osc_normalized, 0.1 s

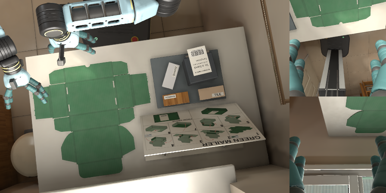R 607 -235 1006, 68 13 -73, -18 98 0, 112, tips 19 -66 131, 19 66 131, -19 66 131, -19 -66 131. L 443 -41 1172, 0 0 -100, 0 -100 0, 112, tips 19 66 131, 19 -66 131, -19 -66 131, -19 66 131. Base. Camera 712 197 2134, -12 0 -99, -3 100 0

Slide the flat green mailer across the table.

[0.009, -0.004, 0.018, -0.013, 0.015, -0.004, -1.00, 0.000, 0.000, 0.000, 0.000, 0.000, 0.000, 0.000, 0.000, 0.000, 0.000, 0.000, 0.000, 0.000, 0.000, 0.000, 0.000, 0.000, 0.000, -1.00, 0.000, 0.000, 0.000, 0.000, 0.000, 0.000, 0.000, 0.000, 0.000, 0.000, 0.000, 0.000, 0.000, 0.000, 0.000]
